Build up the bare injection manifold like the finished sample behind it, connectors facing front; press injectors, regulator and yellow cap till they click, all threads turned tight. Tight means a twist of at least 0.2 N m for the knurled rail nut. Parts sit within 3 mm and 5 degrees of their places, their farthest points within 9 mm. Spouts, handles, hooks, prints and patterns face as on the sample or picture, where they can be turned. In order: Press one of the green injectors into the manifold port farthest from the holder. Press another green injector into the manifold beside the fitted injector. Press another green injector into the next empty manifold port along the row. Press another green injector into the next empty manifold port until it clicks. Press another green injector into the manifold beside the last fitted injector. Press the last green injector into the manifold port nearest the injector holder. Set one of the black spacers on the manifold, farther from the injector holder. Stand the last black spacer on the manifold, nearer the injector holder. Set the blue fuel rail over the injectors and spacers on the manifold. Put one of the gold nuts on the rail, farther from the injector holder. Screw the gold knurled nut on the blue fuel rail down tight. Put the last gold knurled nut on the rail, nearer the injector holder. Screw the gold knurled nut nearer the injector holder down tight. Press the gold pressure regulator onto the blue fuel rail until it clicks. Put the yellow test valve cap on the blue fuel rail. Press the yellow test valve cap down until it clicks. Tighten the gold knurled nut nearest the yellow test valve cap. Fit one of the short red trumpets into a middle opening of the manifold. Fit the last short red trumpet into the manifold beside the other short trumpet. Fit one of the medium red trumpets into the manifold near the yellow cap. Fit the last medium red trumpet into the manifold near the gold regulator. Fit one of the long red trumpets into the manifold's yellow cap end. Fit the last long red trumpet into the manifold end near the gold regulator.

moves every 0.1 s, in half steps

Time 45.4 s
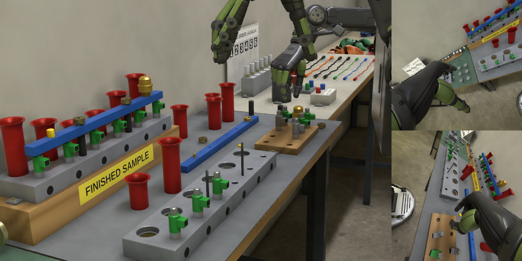C518 R563591601500600499425499433015t515526624i515568625m507543574r490540566l478539560e653548629 L523531427500600500597501476096t515512623i521394624m504394625r487393622l472396602e565542378

R555524601502508499500
R547534587
R528538556501502497500
R513536527
R503526507
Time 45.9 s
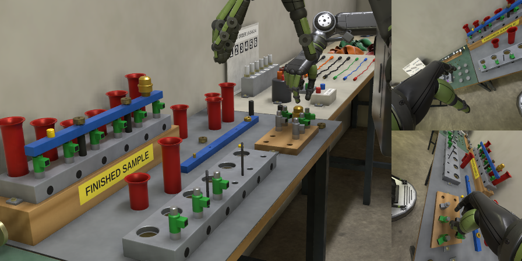C518 R574599620500600499423500436015t515526624i515568625m507543574r490540566l478539560e663548624 L523531427499600500597501476096t515512623i521394624m504394625r487393622l472396602e565542378

R498512501
Re501510502
R499500498
hold
hold
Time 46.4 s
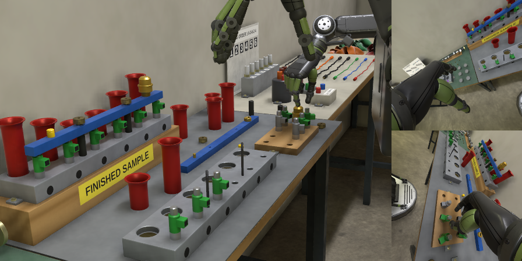C518 R574601620501600499423500436015t515526624i515568625m507543574r490540566l478539560e663549623 L523531427500600500597501476096t515512623i521394624m504394625r487393622l472396602e565541378

R498498501
hold
R496500500
R495500498
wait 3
R498502501
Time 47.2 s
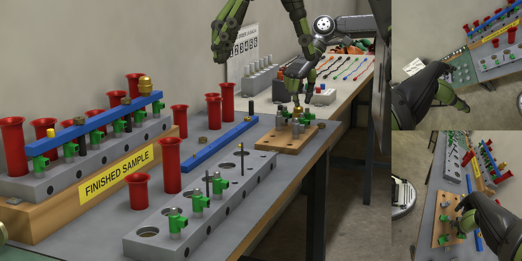C518 R573601620501600499423500436015t515526624i515568625m507543574r490540566l478539560e662549624 L523531427500600500597501476096t515512623i521394624m504394625r487393622l472396602e565541378

R498506501
R500520500
R500532500
R498536501
R498534501t501505500i500495500
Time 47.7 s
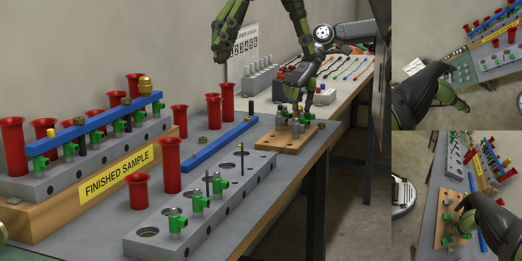C518 R573608620501600499423500436015t515526624i515568625m507543574r490540566l478539560e662549624 L523531427500600500597501476096t515512623i521394624m504394625r487393622l472396602e565541378

R500522500
R500510500t500504500i500495500
Rt500504500i500495500
Ri501495500
Rt500504500i501494500
